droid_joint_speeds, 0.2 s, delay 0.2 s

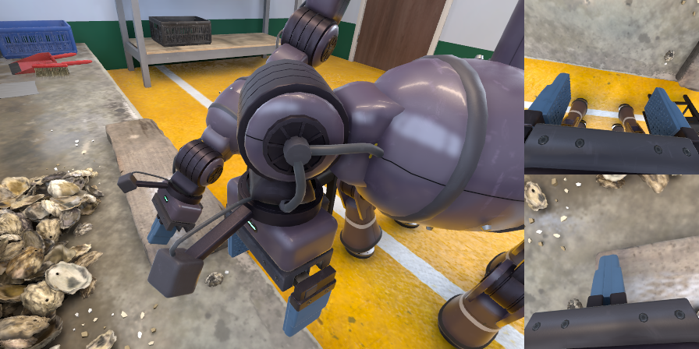R joints 57 20 -10 55 1 -31 27, 734 -251 78, 54 -2 -84, -3 -100 1, 0. L joints 65 8 -15 83 7 -98 31, 687 40 261, -1 0 -100, 0 -100 0, 94. Torso joints 24. Camera 814 186 517, -49 -67 -56, -83 56 6

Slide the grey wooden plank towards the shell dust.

[0.11, 0.02, 0.00, -0.18, 0.03, 0.09, -0.02, 1.00, 0.00, 0.00, 0.00, 0.00, 0.00, 0.00, 0.00, 0.00, 0.000]
